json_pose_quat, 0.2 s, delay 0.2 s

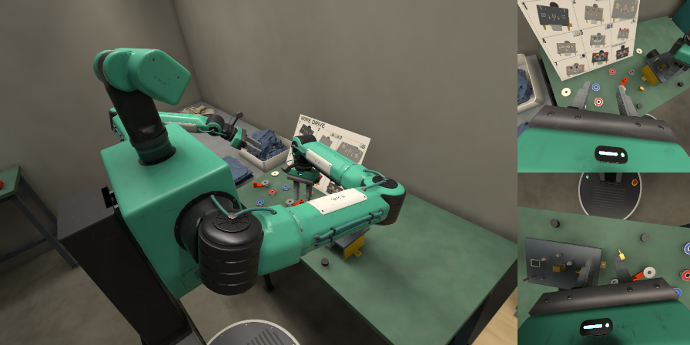R 476 81 153, -27 -12 -96, -31 95 -3, 38. L 490 375 259, 63 -40 -67, -54 -84 0, 50. Base. Camera -4 -575 851, 37 74 -56, 82 -54 -18
{"right": {"position": [0.476, 0.081, 0.153], "rotation": [0.145, 0.155, -0.977, 0.037], "gripper": 0.038}, "left": {"position": [0.490, 0.375, 0.259], "rotation": [0.115, 0.876, -0.256, 0.392], "gripper": 0.050}, "base": [0.000, 0.000, 0.000]}

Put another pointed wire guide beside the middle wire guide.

{"right": {"position": [0.485, 0.124, 0.088], "rotation": [0.085, 0.276, -0.957, 0.038]}, "left": {"position": [0.490, 0.376, 0.258]}}
